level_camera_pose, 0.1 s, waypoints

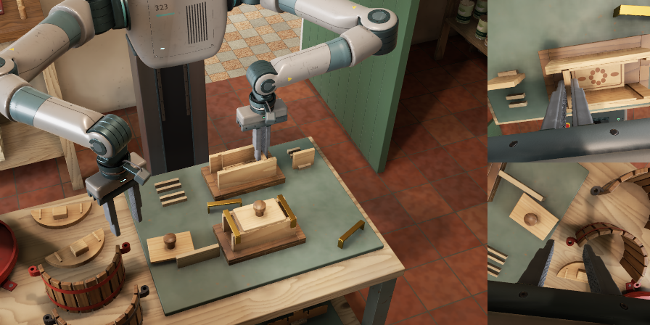R -270 1067 961, 1 100 0, -72 0 -70, 50. L 48 1163 1302, 0 100 0, -93 0 -36, 9. Base. Camera 1247, 0 68 74, 100 0 0
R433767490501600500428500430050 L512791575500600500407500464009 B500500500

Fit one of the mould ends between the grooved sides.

R432767490500600500428500430050 L512791575500600499407499464023 B501500500
